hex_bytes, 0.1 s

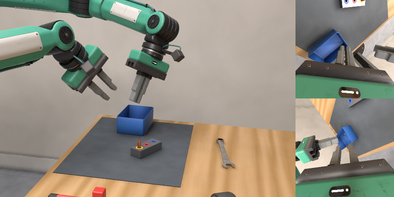R -94 287 1029, 55 70 45, -54 71 -45, 22. L -23 321 1089, -33 91 -27, -76 -42 -50, 5. Camera 424, 1 28 96, 100 -3 0

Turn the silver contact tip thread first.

8007FF846800800800CDB85486A8546D28107A1FFF
